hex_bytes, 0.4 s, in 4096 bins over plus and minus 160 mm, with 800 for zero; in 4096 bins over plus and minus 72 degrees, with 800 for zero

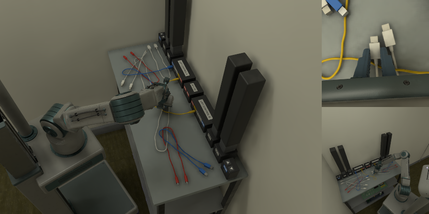R 13 1142 924, 9 92 38, 97 1 -25, 17. Base. Camera 1168, 0 78 62, 100 0 0

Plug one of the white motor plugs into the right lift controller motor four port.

7649C360174F8129ABFFF800800800
